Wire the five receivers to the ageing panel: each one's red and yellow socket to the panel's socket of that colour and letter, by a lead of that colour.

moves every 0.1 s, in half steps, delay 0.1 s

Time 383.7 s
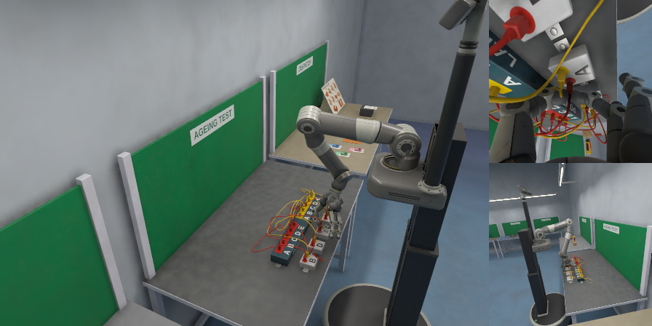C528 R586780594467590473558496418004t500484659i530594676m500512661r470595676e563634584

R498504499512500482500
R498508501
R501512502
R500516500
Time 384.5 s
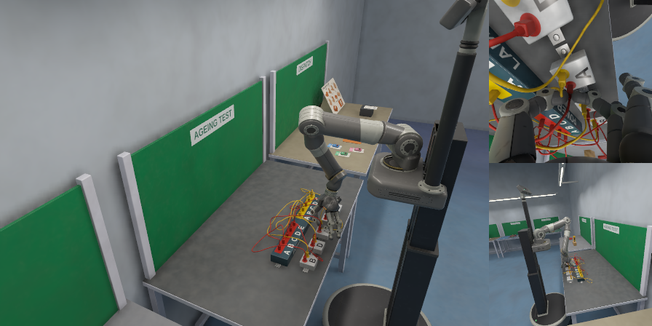C528 R587782594476595479557497418005t500484657i530594676m500513660r470595676e562632576

hold
hold
hold
R497520497t500518490m500470482
R495522497t500519489m500469480
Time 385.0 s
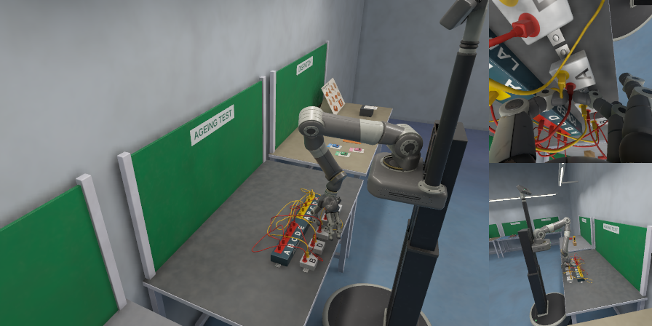C528 R587782594476595479557497418005t500485657i530594676m500513659r470595676e562633576

R495524497
R495526497
hold
hold
hold
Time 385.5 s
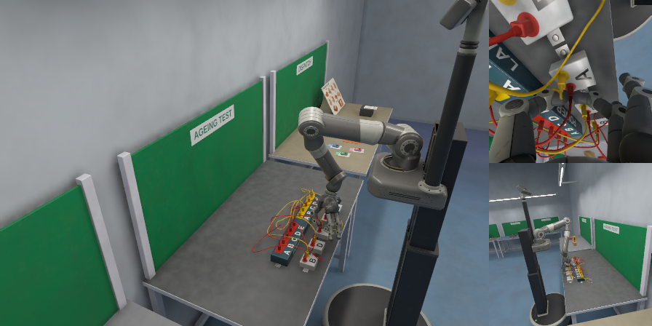C528 R587783594476595479558497418006t500485656i530594676m500514659r470595676e562633576

R497514497
R497508497m500469481
R497502497t500513493i500508496m500477487r500508496
R498498499t500502498i500517491m500493496r500517491
R496498499t500495501i500523486m500505500r500523487
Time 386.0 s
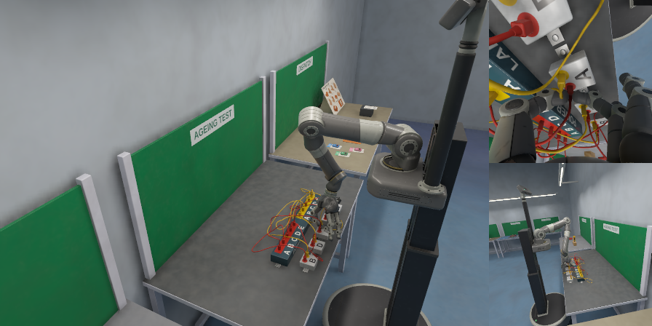C528 R587782594477595479557496418005t500485657i530598675m500513660r470598674e562632576

R498494501t500493501m500508501r500517489
R501482502t500493501i500514490m500509501r500515489e502484493
R504464507500500500500t500494501i500509493m500505501r500506495
R504442515t500495500i500507495r500509492
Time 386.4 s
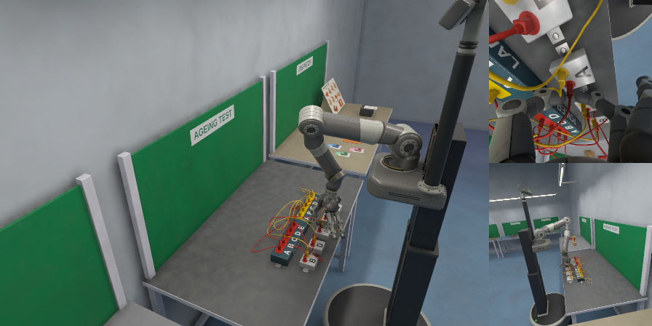C528 R587779594477595479557496418018t500479658i530620661m500520660r470618663e563628575

R499422525t500498500r500505496
R488408539t500501500m500499500r500503497
R482404545t500498500m500504500r500502498e545402497
R486432531t500489501m500512500
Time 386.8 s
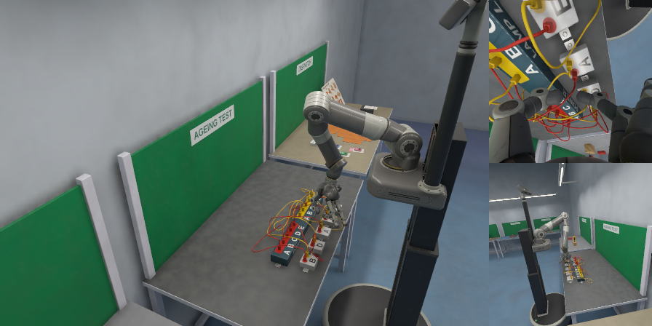C528 R585761601476595479557496418020t500477658i530625657m500520660r470623658e571608575

R493462510t500484505m500520509
R496464501t500483509m500517509
R495452504500498500500t500488508
R489446513503492503500
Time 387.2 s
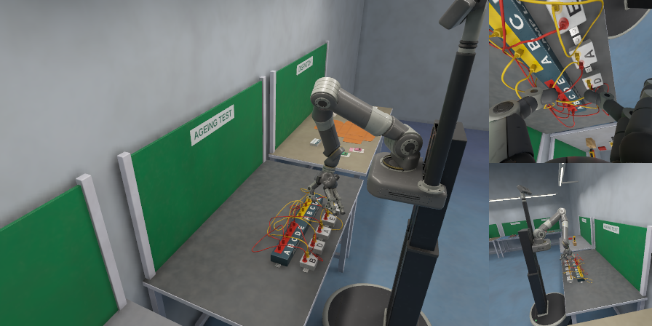C528 R584751603477595479558496418053t500462664i530625657m500538668r470624657e577598573

R482450524506484505500
R469464536508474506500
R459480547510466505500e499504490
R453492555513458502500
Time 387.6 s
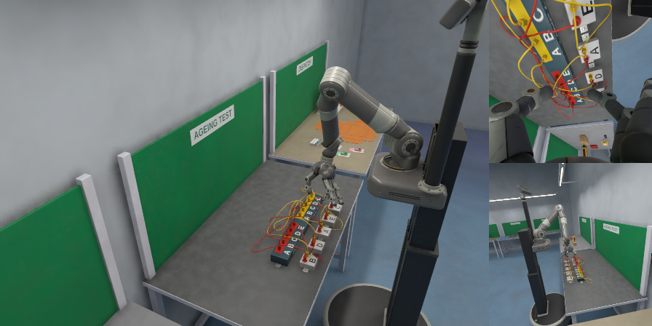C528 R579741610476595480569502428060t500457668i530625657m500540669r470624657e581593571

R450498558515454502500
R450500558516452499500
R450502558519450494500
R450502556522448490500
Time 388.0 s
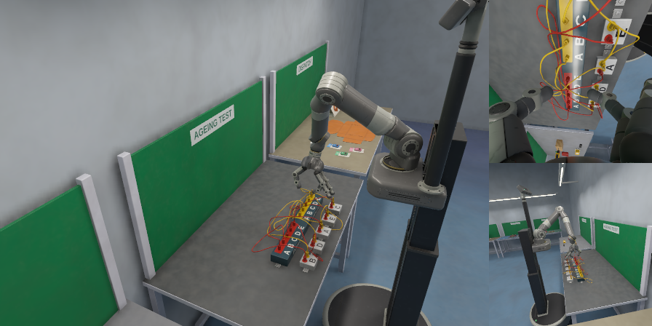C528 R568740622483597483590509458059t500457667i530625657m500540669r470624657e577599569

R448500552521450488500e471546465
R455500546519456488500
R464502540518464489500
R477500528514476492500
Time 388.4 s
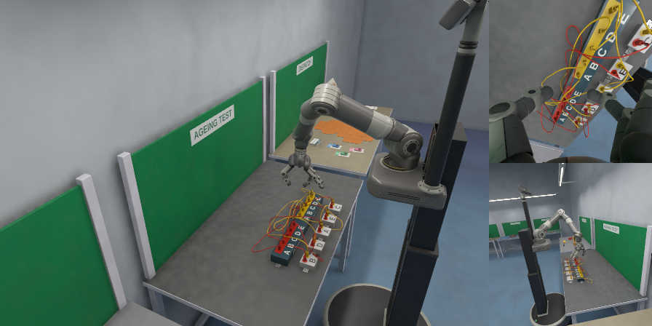C528 R558741634496600494600503494059t500457667i530625657m500540669r470624657e571609563

R485500515509486495500
R493500506505494496500
R499500502502498499500
hold
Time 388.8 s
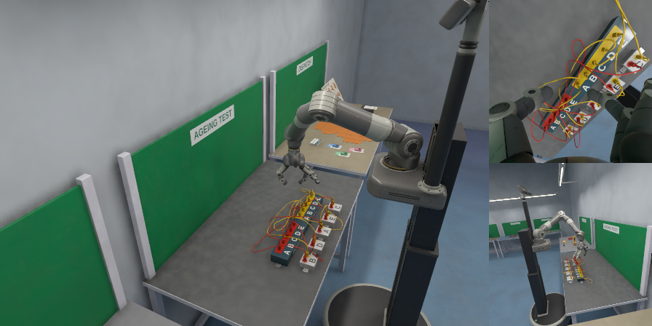C528 R555741637501600499600499504059t500457667i530625657m500540669r470624657e570611560

hold
hold
hold
hold
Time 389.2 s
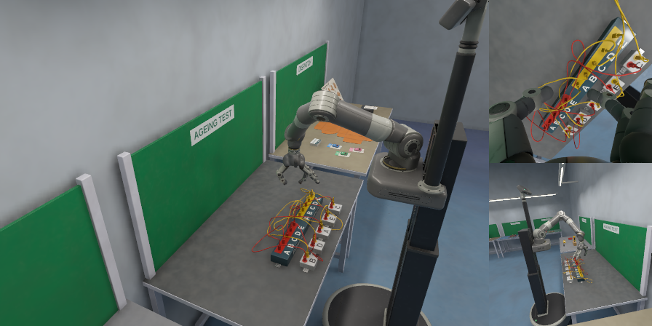C528 R555741637500600499600500504059t500457667i530625657m500540669r470624657e570611561

hold
hold
hold
hold
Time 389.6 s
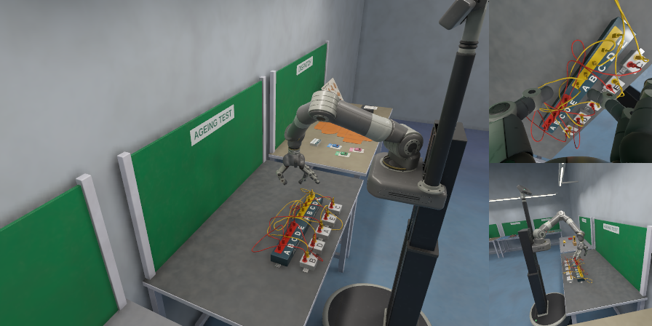C528 R555741637500600499600500504059t500457667i530625657m500540669r470624657e570611560

hold
hold
hold
hold
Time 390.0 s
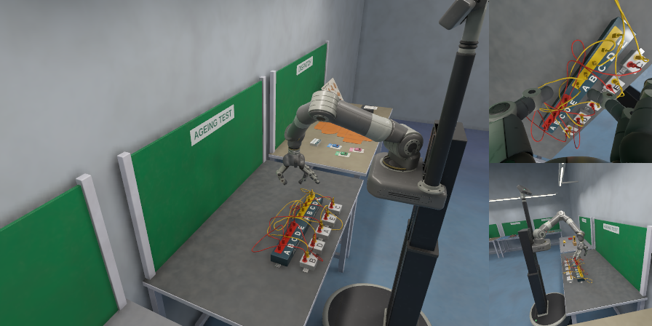C528 R555741637500600499600500504059t500457667i530625657m500540669r470624657e570611560

done
